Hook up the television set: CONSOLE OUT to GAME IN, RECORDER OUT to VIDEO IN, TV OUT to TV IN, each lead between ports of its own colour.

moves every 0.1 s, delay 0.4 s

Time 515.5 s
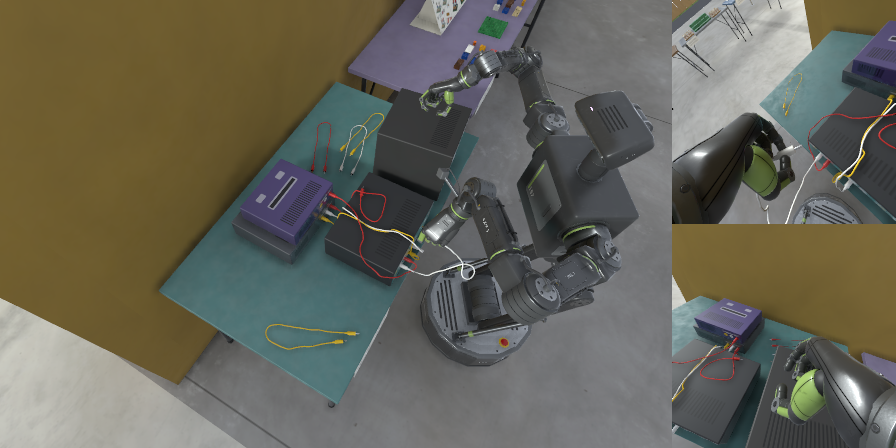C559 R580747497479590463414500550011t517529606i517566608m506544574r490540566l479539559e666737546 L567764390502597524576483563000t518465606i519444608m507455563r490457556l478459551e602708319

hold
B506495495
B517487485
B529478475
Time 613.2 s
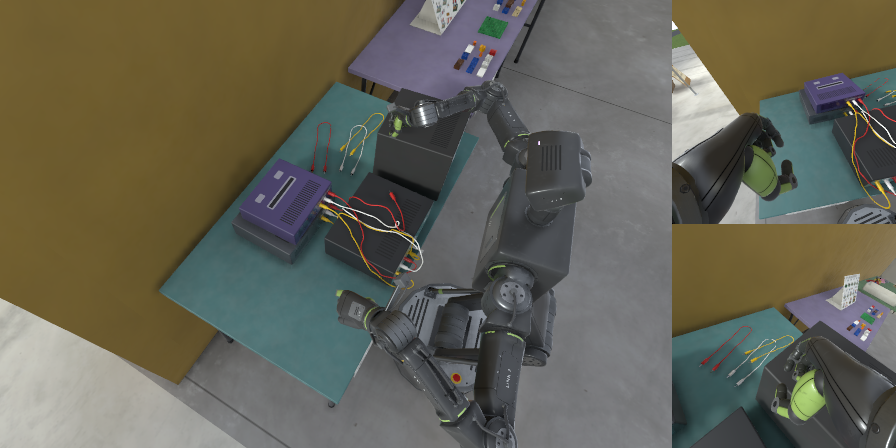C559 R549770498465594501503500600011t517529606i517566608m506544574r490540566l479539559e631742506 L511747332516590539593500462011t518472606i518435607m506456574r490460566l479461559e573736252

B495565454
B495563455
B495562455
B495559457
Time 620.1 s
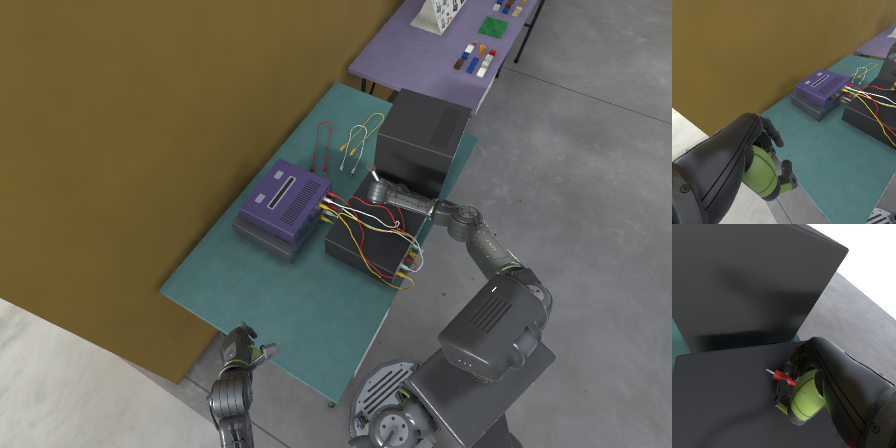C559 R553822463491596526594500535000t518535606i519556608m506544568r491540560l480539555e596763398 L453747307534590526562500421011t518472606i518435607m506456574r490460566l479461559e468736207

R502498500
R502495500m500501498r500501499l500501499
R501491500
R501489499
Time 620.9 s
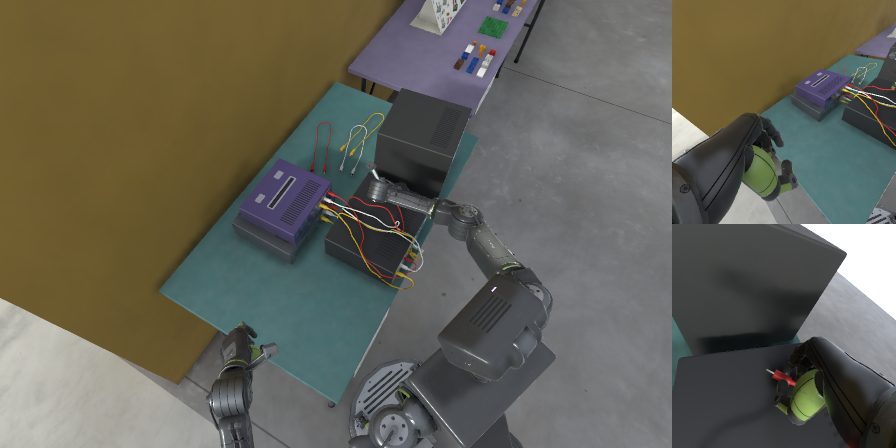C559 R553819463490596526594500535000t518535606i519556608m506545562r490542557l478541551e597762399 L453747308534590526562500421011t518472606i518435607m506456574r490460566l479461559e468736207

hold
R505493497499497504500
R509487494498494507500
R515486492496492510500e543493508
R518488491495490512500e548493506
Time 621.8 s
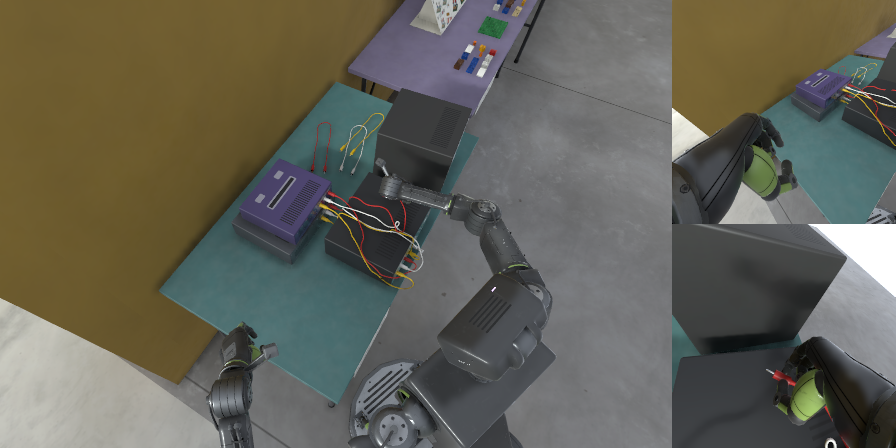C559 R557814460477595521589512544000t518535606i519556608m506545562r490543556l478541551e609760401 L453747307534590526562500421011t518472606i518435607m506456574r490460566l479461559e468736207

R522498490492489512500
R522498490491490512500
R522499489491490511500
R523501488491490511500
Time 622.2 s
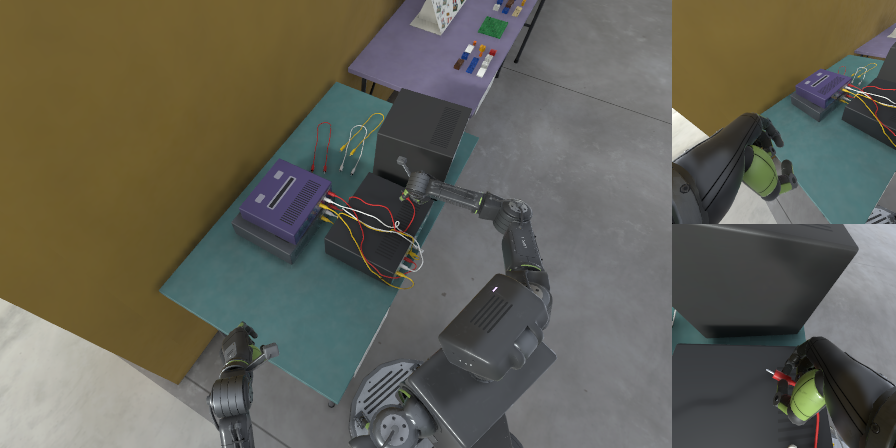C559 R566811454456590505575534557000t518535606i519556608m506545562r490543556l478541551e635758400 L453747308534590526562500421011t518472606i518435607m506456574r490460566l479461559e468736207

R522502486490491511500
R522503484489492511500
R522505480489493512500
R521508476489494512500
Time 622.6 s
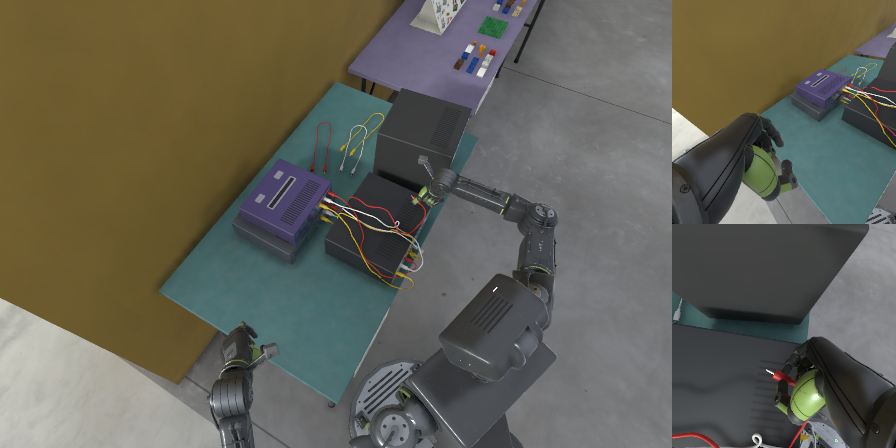C559 R575811449442580486558553562000t518535606i519556608m506545562r490543556l478541551e650756394 L453747308534590526562500421011t518472606i518435607m506456574r490460566l479461559e468736207

R518514470489497511500
R513519468490500510500
R507525468493502509500
R502528470496503508500
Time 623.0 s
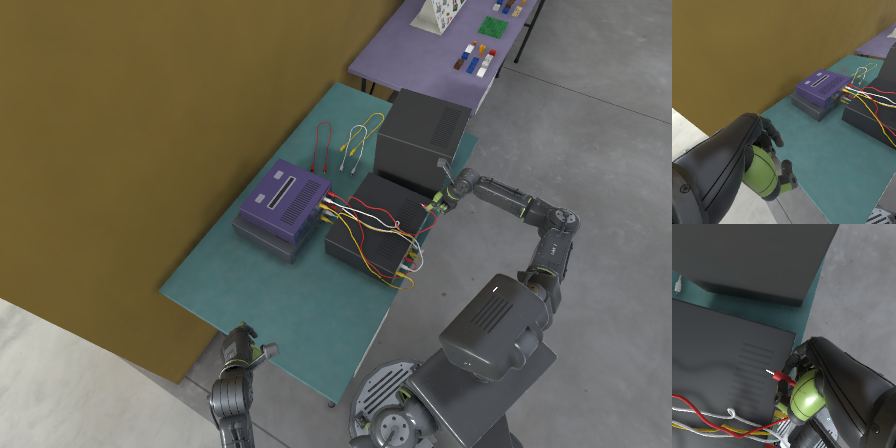C559 R582812441432567469542569558000t518535606i519556608m506545562r490543556l478541551e659754390 L453747308534590526562500421011t518472606i518435607m506456574r490460566l479461559e468736207

R499529474498502506500
R497528479499502504500
R495524484500502503500
R496518488500502502500
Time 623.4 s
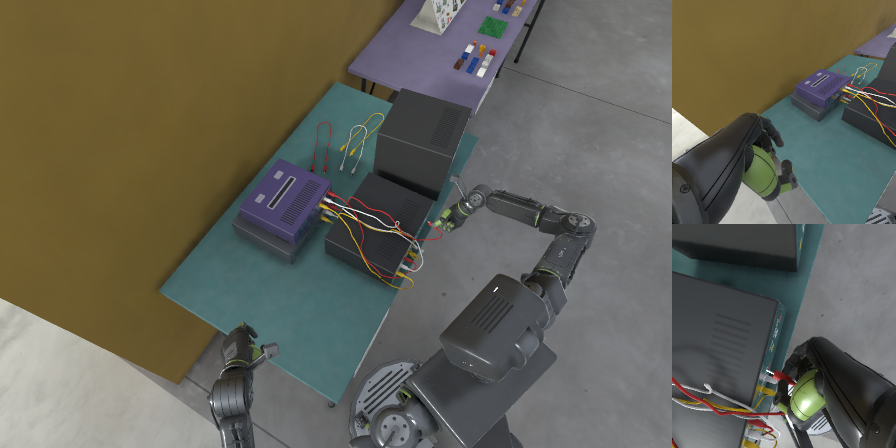C559 R586823426422551462530582549000t518535606i519556608m506545562r490543556l478541551e668751383 L454747308534590526562500421011t518472606i518435607m506456574r490460566l479461559e468736207

R498509493
hold
hold
hold
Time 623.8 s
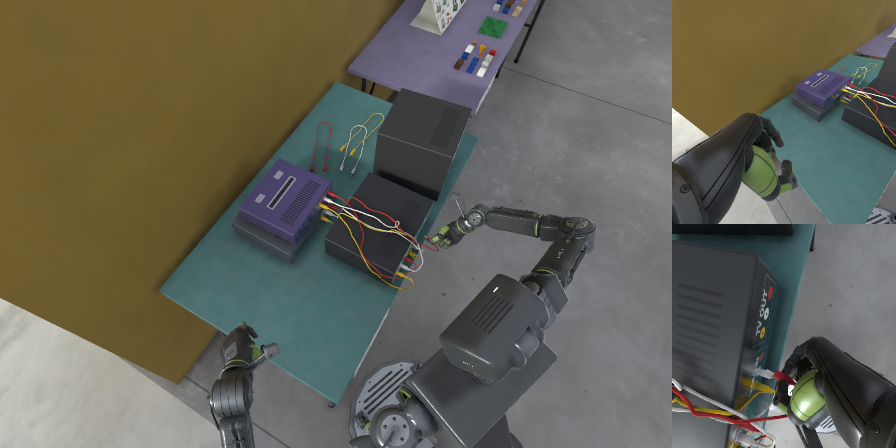C559 R584833420419547464527584547000t518535606i519556608m506545562r490543556l478541551e669753382 L454747308534590526562500421011t518472606i518435607m506456574r490460566l479461559e468736207

hold
R500500500
hold
R499499502499496498500
R498499505498492496500e491503507
R497501507497489494500e485508510
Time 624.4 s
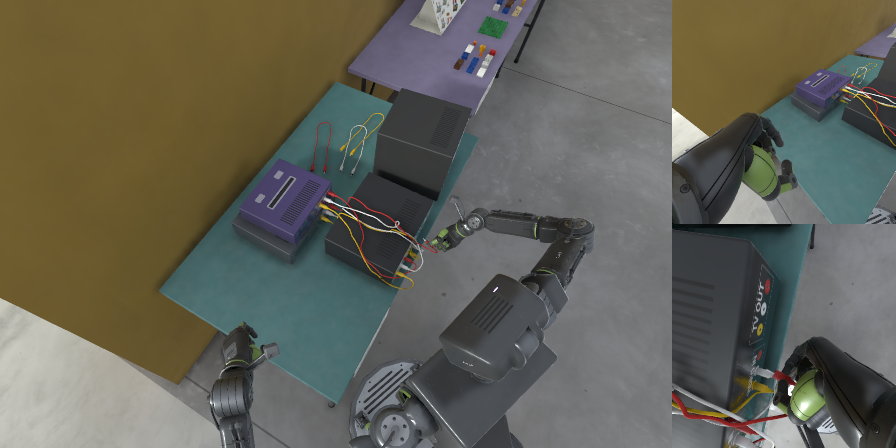C559 R584835419419546465527584547000t518535606i519556608m506545562r490543556l478541551e668754382 L454747308534590526562500421011t518472606i518435607m506456574r490460566l479461559e468736207

R496504508497487493500
R496508508496487493500
R496511507497489494500
R498512504498493496500
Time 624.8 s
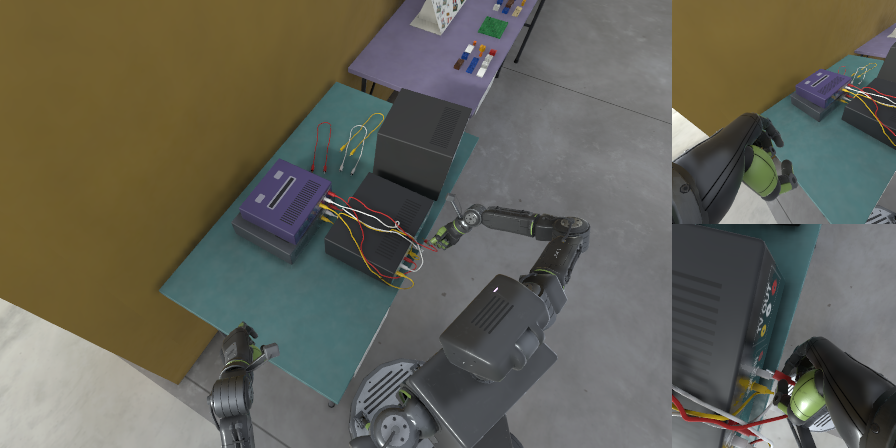C559 R583835420426549455527584548000t518535606i519556608m506545562r490543556l478541551e665757385 L454747307534590526562500421011t518472606i518435607m506456574r490460566l479461559e468736207

R500511501499497498500
R501506500
R501501499
hold
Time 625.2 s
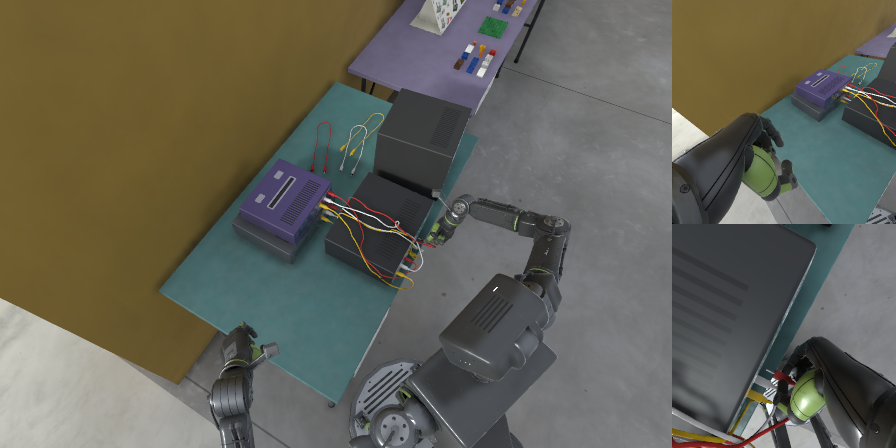C559 R582840423438553442527584548000t518535606i519556608m506545562r490543556l478541551e656763389 L453747308534590526562500421011t518472606i518435607m506456574r490460566l479461559e468736207

hold
hold
Rt501517490i504483488l500501500
R500499500
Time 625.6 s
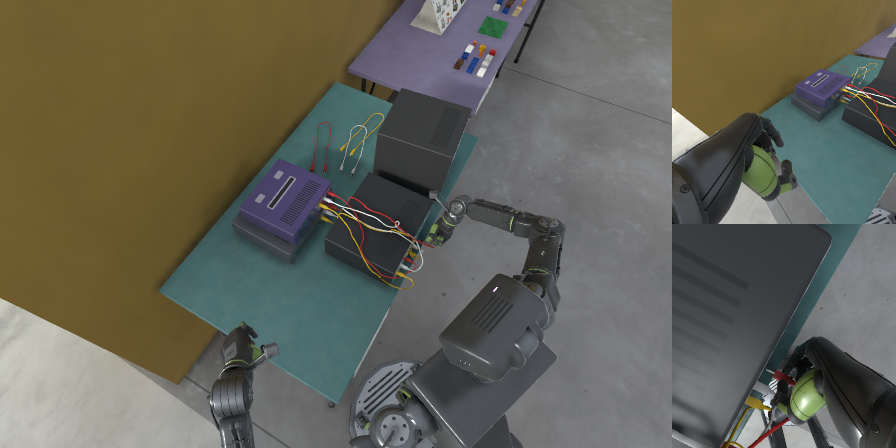C559 R582842423439553441527584548000t518535606i519556608m506545562r490543556l478541551e655764389 L453747308534590526562500421011t518472606i518435607m506456574r490460566l479461559e468736207

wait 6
R500499500
R498499501
R495499502500499500500
R495499502
R495499502500500499500
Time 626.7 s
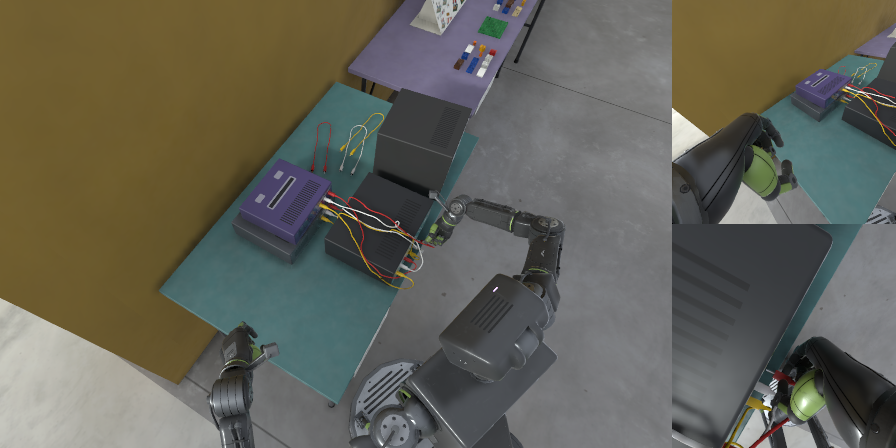C559 R582842423439553441527584548000t518535606i519556608m506545562r490543556l478542551e655764389 L453747308534590526562500421011t518472606i518435607m506456574r490460566l479461559e468736207

R496498502500501499500
R496498502499502499500
hold
R497499501
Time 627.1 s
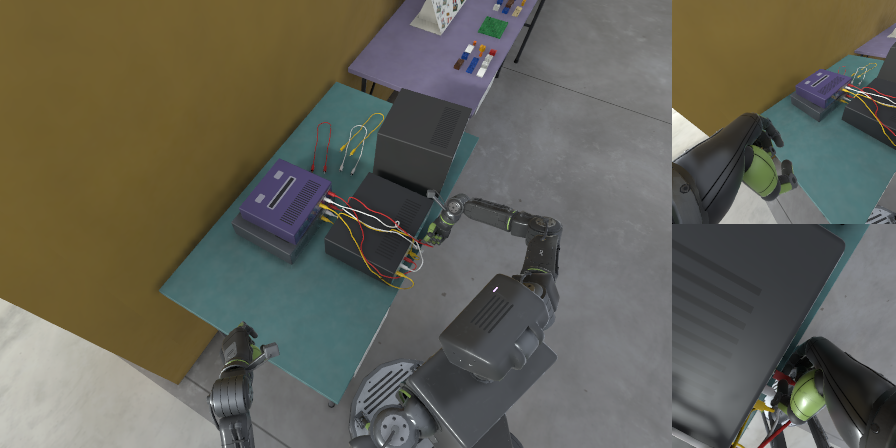C559 R580842424439553441527584548000t518535606i519556608m506545562r490543556l478542551e652765390 L453747308534590526562500421011t518472606i518435607m506456574r490460566l479461559e468736207

hold
hold
R496498502499501498500
R494498503498503496500
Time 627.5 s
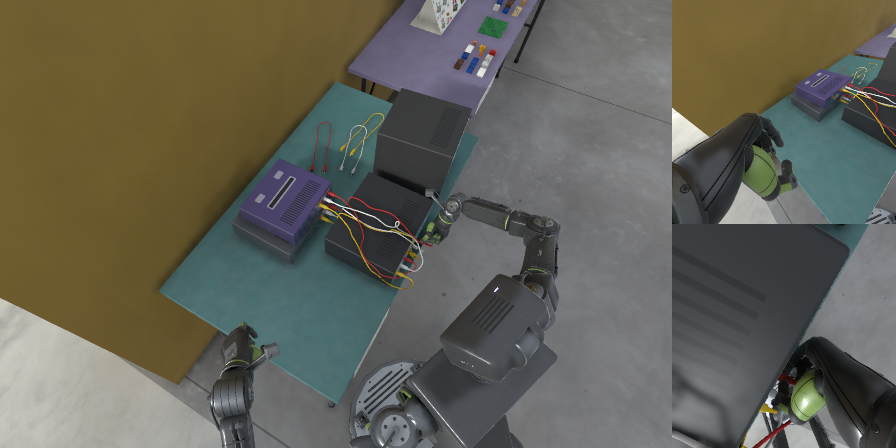C559 R579842424439553441529584546000t517535606i519556608m506545562r490543556l478542551e651766391 L454747308534590526562500421011t518472606i518435607m506456574r490460566l479461559e468736207

R493498503498504495500
R492498503497504494500
R491498504497504495500
R491498504498504496500
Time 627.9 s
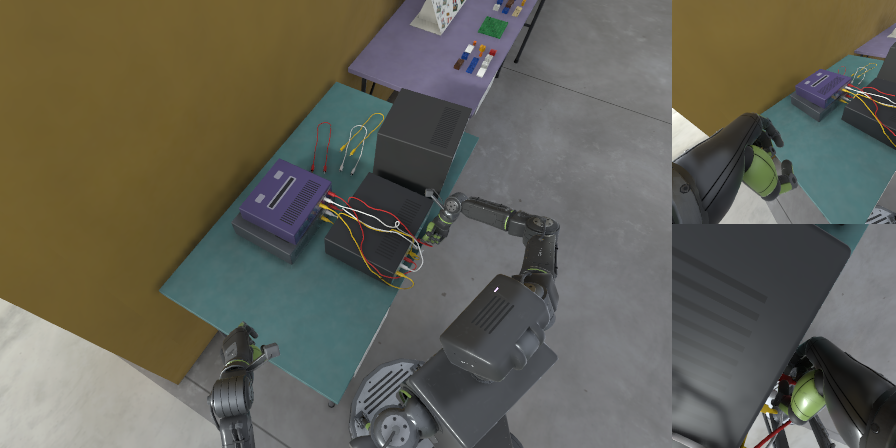C559 R579842425440554441531584545000t516535606i519556608m506545562r490543556l478542551e650766391 L454747307534590526562500421011t518472606i518435607m506456574r490460566l479461559e468736207

R490497505498504496500
R490497505498503497500
hold
R493498503
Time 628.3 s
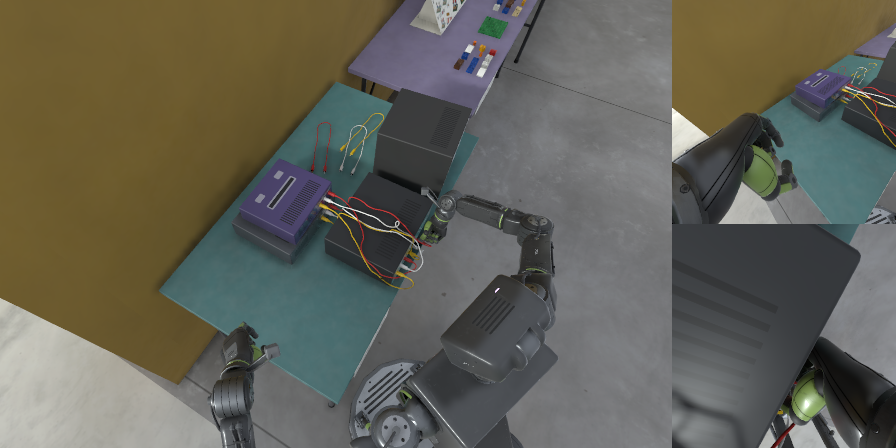C559 R578842425441556442541583539000t514535606i519556608m506545562r490543556l478542551e646766393 L454747307534590526562500421011t518472606i518435607m506456574r490460566l479461559e468736207

Rt508516491
hold
Rt506512494i503486491
R497498501t502504498i501495497
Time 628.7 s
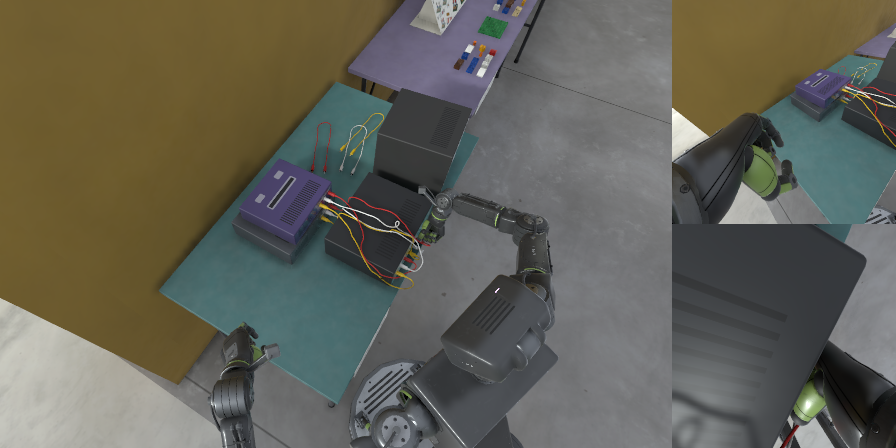C559 R576842426441557443546582535000t512535605i519556608m506545562r490543556l478542551e644767394 L454747307534590526562500421011t518472606i518435607m506456574r490460566l479461559e468736207

R500499499t500499500i500501500
R501499499t500496501i500503500
Rt499494502i499504500
Rt502492501i499509499m500499505r500498504l501498502
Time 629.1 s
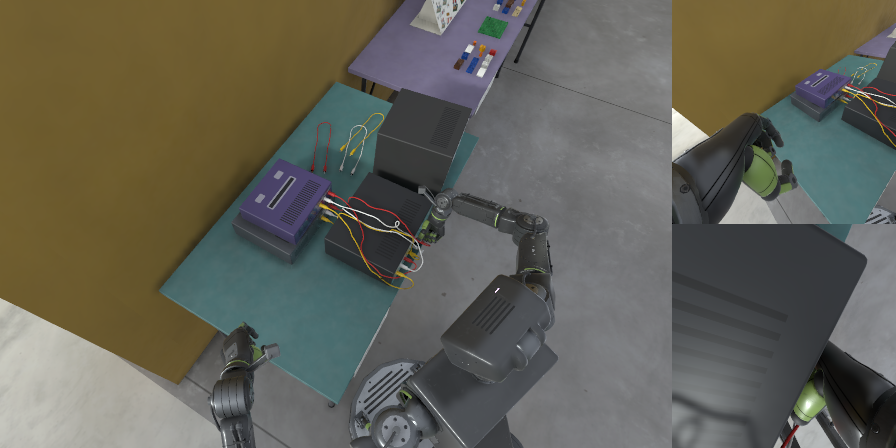C559 R576842426441557443546582535000t513535605i519556608m506545562r490543556l478542551e645767393 L454747307534590526562500421011t518472606i518435607m506456574r490460566l479461559e468736207

R502499499t504496500i499507500m500498507r500499503l500499503
R505496501t504500499i499504500m500499509r500498507l501498505
R508493504m500500506r500499504l500499503
R513490508t501501500i500499500m500500504r500500504l501498503
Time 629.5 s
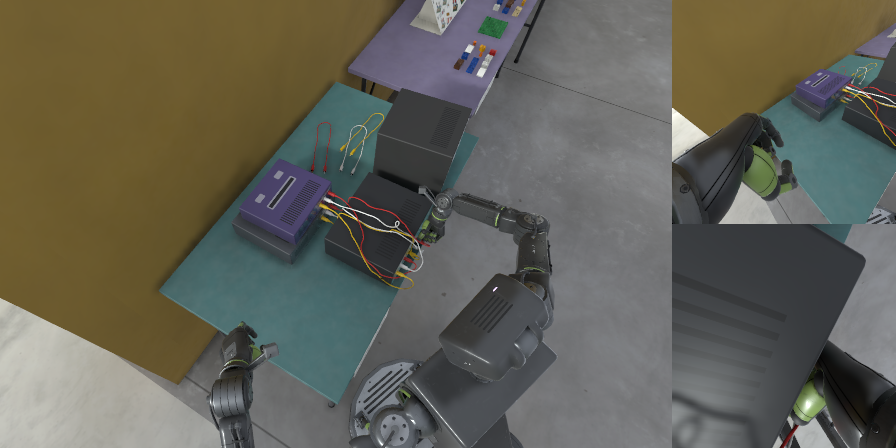C559 R576842426441557443545582535006t512532606i518559608m506545562r490543556l478542551e645766393 L453747308534590526562500421011t518472606i518435607m506456574r490460566l479461559e468736207

R517486510500499499500t501500500m500500502r500500502l501499503
R518478510503496498500r500500502
R517472508506492497500r500500502
R512469502508489496500r500500502l500500501
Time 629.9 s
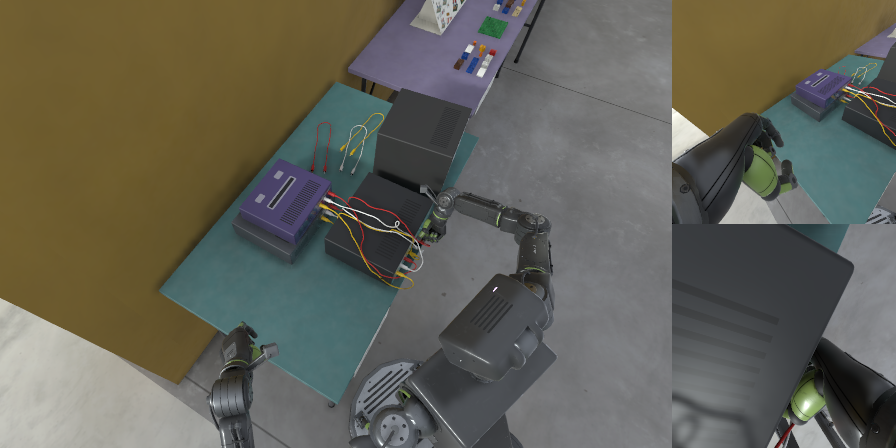C559 R578840427441557443545582535011t516528606i517566608m506543572r490541562l479540556e646766393 L453747308534590526562500421011t518472606i518435607m506456574r490460566l479461559e468736207

R506467497510487496500m500500501r500499501
R502466494511487496500
R500465492511486497500
R500463490511486499500
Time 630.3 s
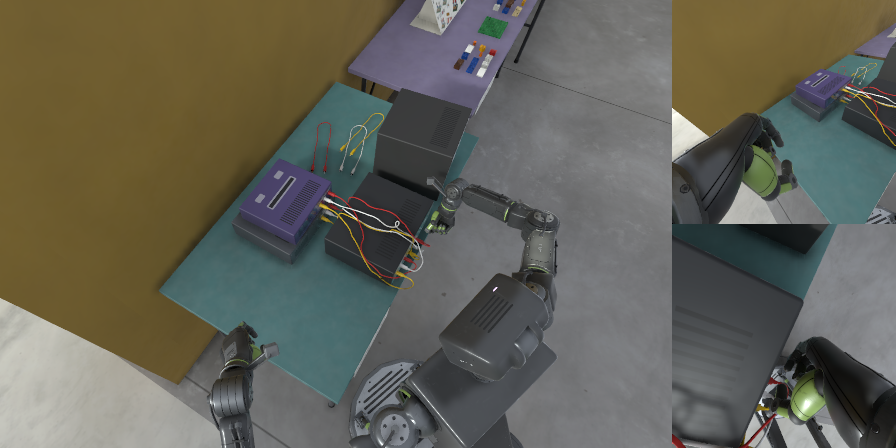C559 R587830431448563442545578544011t517529606i517565608m506543573r490541565l479539559e652759393 L454747308534590526562500421011t518472606i518435607m506456574r490460566l479461559e468736207

R500462490512486500500
R500462489511486500500
R500461489511486501500
R500461489511486502500
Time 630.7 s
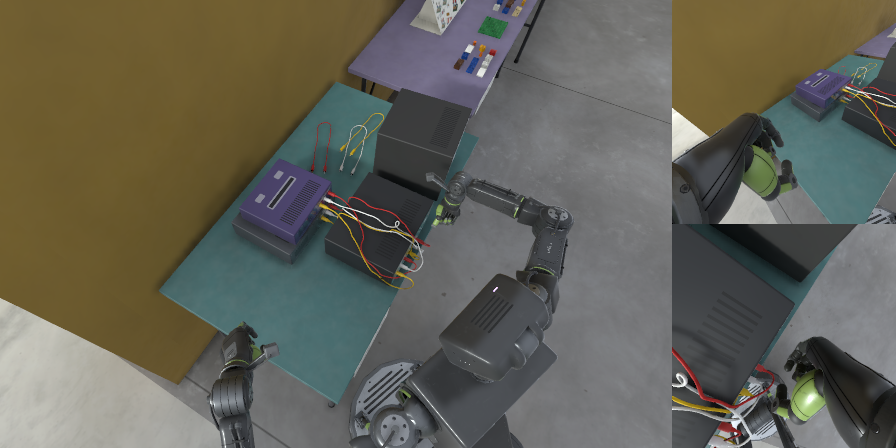C559 R588816428464575445538566565011t517529606i517565608m506543574r490540566l479539559e658752391 L453747308534590526562500421011t518472606i518435607m506456574r490460566l479461559e468736207

R500461489511486503500 L501498500
R499461489510486504500 L500493502500497500500
R500462489509486504500 L498490506500493501500
R500462489509486505500 L496500513499489501500
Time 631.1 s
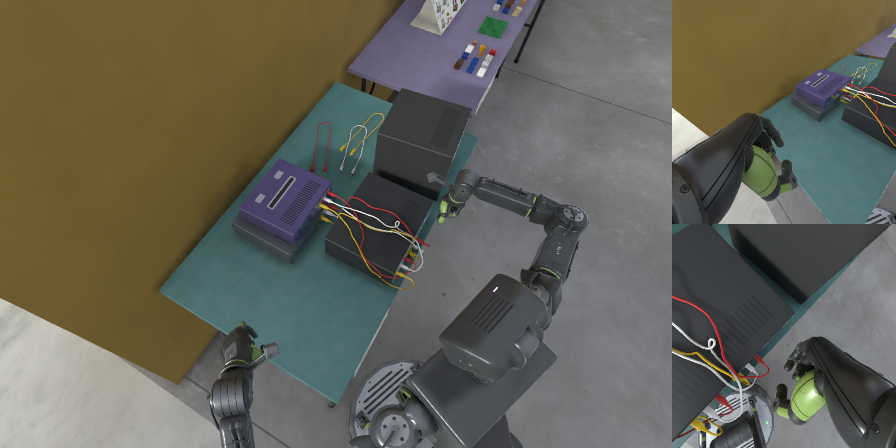C559 R588802425473583452524554580011t517529606i517565608m506543574r490540566l479539559e662748389 L453747308534590526562500421011t518472606i518435607m506456574r490460566l479461559e468736207

R500463490509486506500 L495514519499486500500
R500464490509486506500 L493524523499486500500
R500463490508486507500 L492530526499486501500
R499465490507485508500 L491533528499487501500
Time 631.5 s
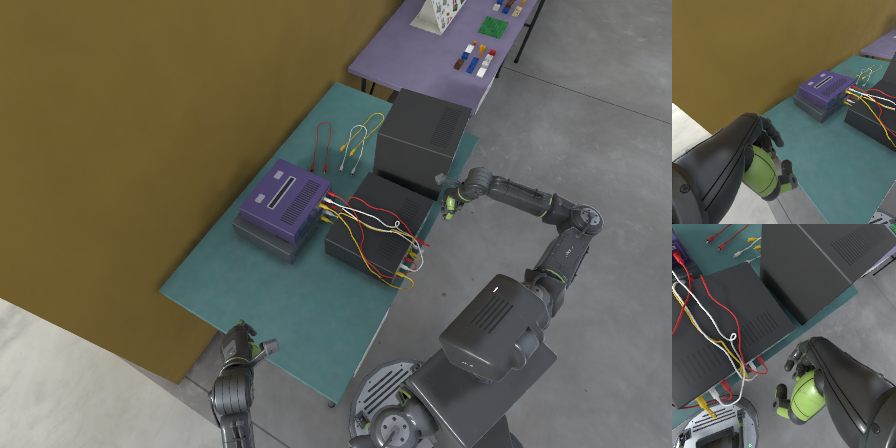C559 R588783420479590462501539592011t517529606i517565608m506543574r490540566l479539559e669741384 L453745310531591528567500426011t518472606i518435607m506456574r490460566l479461559e465736211

R499466491507485508500 L491535529499487501500
R500468491507486508500 L491536530499487500500
R501470492506486509500 L491535529499488500500
R500472492505485509500 L492531526499489501500
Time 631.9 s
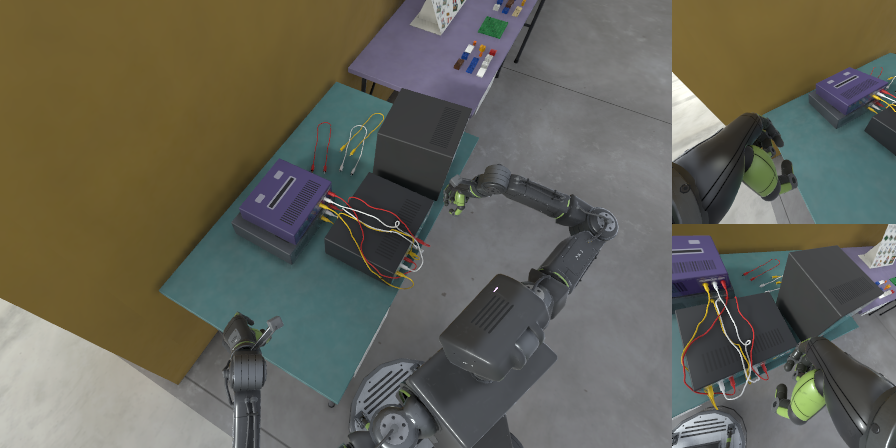C559 R588767416477593470478525594011t517529606i517565608m506543574r490540566l479539559e674737379 L449757321525591532581499442011t518472606i518435607m506456574r490460566l479461559e460737219

R500474493505486509500 L493525521499491501500
R501480495504488508500e507500492 L496514512500495501500
R501487496503490507500e504502494 Le500499503
R501492497502494505500
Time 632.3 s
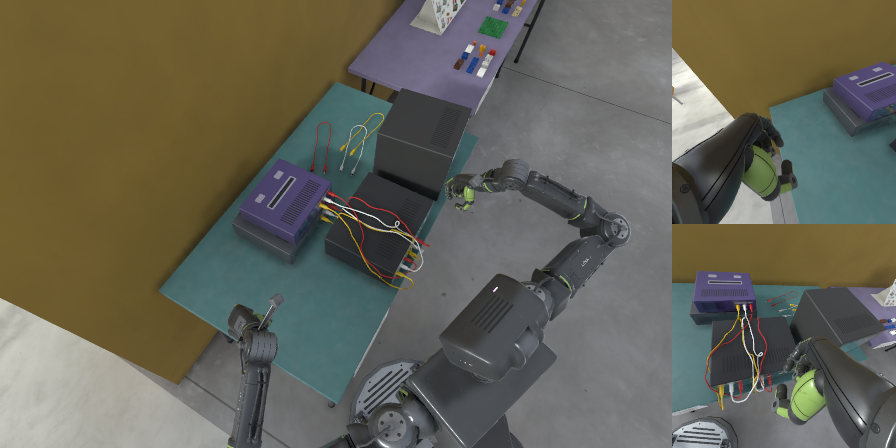C559 R587754412472593474455511588011t517529606i517565608m506543574r490540566l479539559e678735374 L445773334519592534590497457011t518472606i518435607m506456574r490460566l479461559e454743232

hold
hold
hold
hold
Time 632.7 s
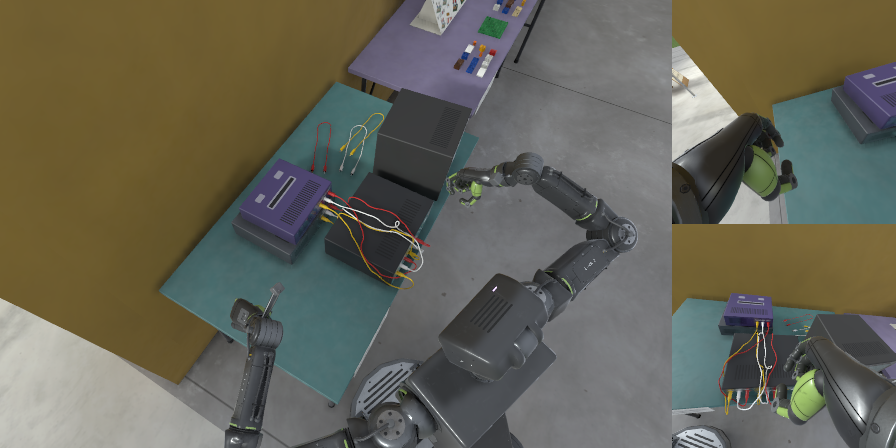C559 R587746411467591475440500580011t517529606i517565608m506543574r490540566l479539559e680735371 L444778339516592535593498463011t518472606i518435607m506456574r490460566l479461559e453744236

hold
R500500497 L500499498
L499499498
hold
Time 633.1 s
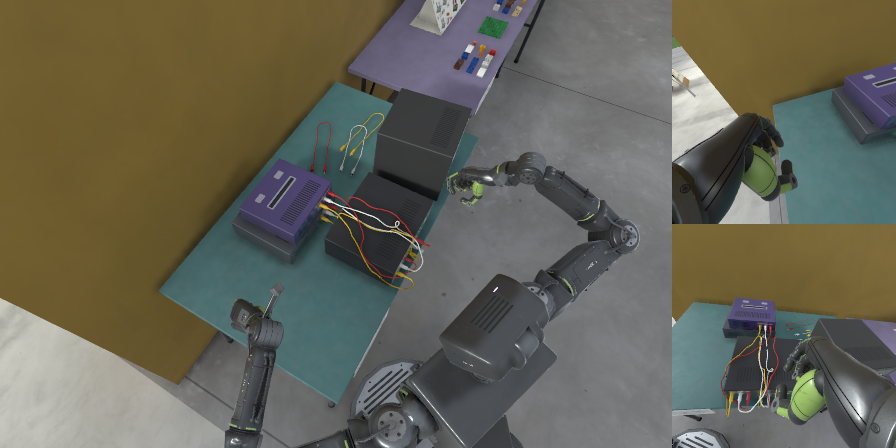C559 R587746410466591475439499579011t517529606i517565608m506543574r490540566l479539559e680735371 L444778339515592535593498463011t518472606i518435607m506456574r490460566l479461559e453744236

hold
hold
B501499500
B505496498
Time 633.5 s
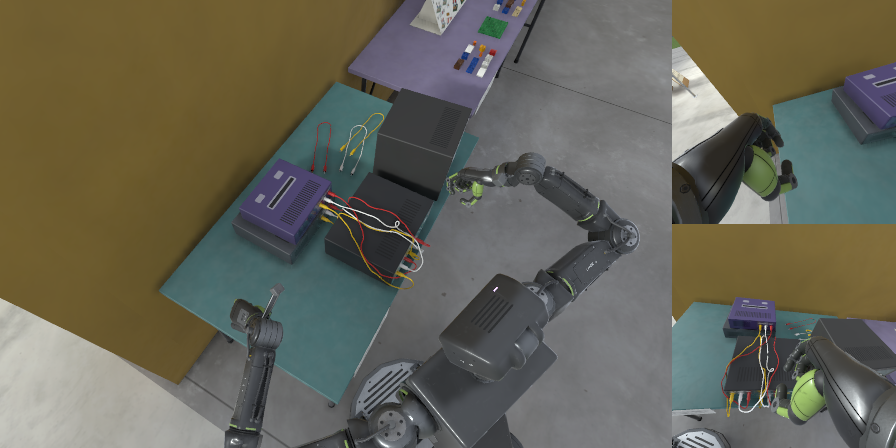C559 R587747410466591475439499579011t517529606i517565608m506543574r490540566l479539559e680735371 L443778339515592535593498463011t518472606i518435607m506456574r490460566l479461559e453744236

B510492497
B515487495
B520482493
B525478492
B530474491
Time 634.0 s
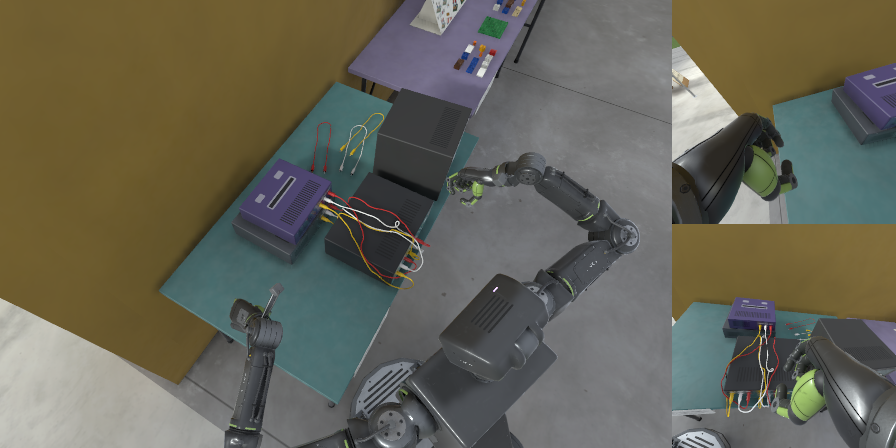C559 R587746411466591475439499580011t517529606i517565608m506543574r490540566l479539559e681735373 L443778340516592535593498463011t518472606i518435607m506456574r490460566l479461559e452744239

B534471489
B538467487
B541464486
B544461486
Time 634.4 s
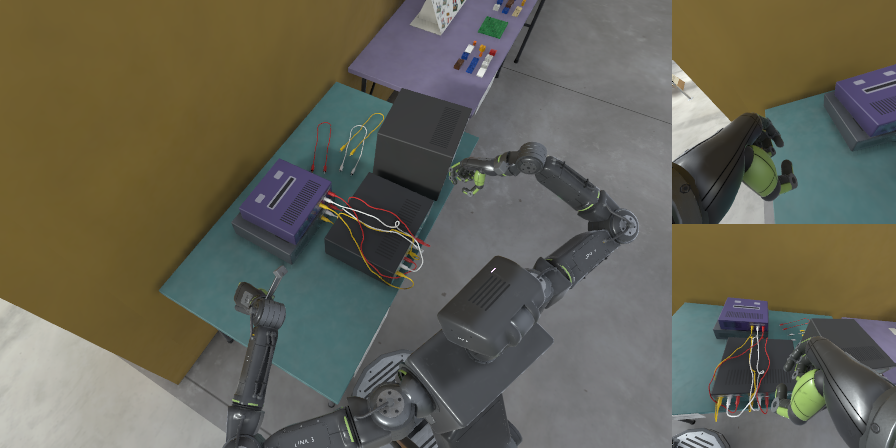C559 R591746424465591476441499581011t517529606i517565608m506543574r490540566l479539559e684735385 L445778356516592535592498461011t518472606i518435607m506456574r490460566l479461559e452744256

B546459485
B549457484
B551455483
B552454482
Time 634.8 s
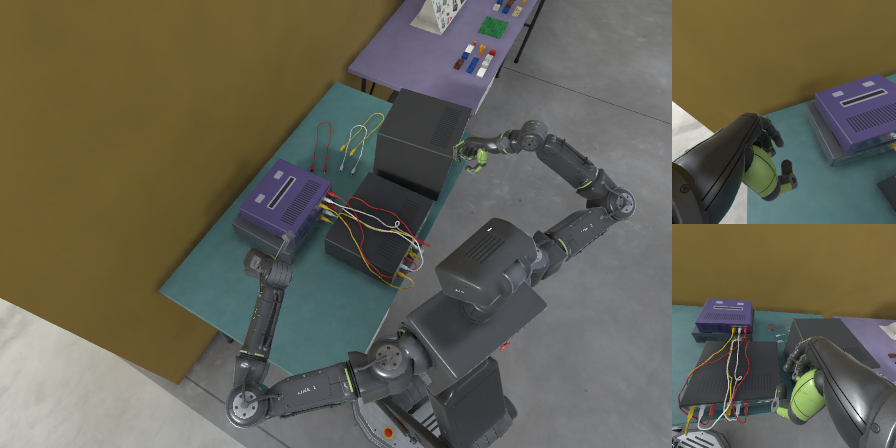C559 R598746446465591477444499583011t517529606i517565608m506543574r490540566l479539559e689735404 L450778384518592534590498457011t518472606i518435607m506456574r490460566l479461559e453744285

B554452482
B554453482
B553453483
B552453483
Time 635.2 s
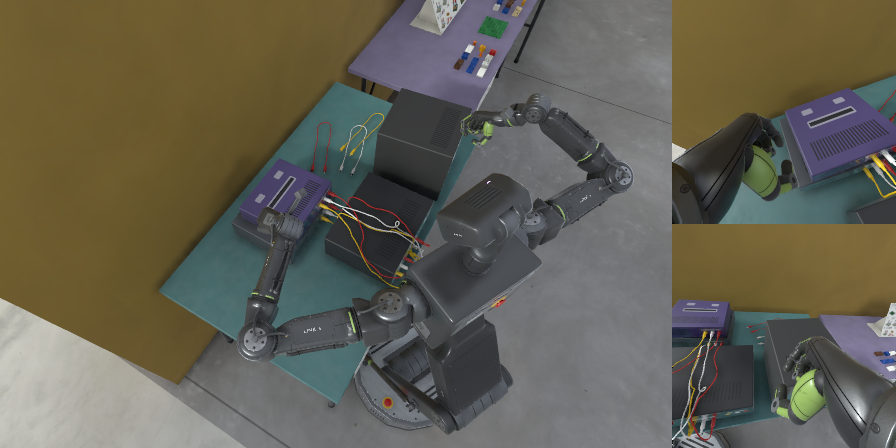C559 R608747474463591479449499586011t517529606i517565608m506543574r490540566l479539559e698735428 L457778419519592533588498453011t518472606i518435607m506456574r490460566l479461559e455744321

R501498496500499500500 B552454483
B550456483
B548458484
B546460485
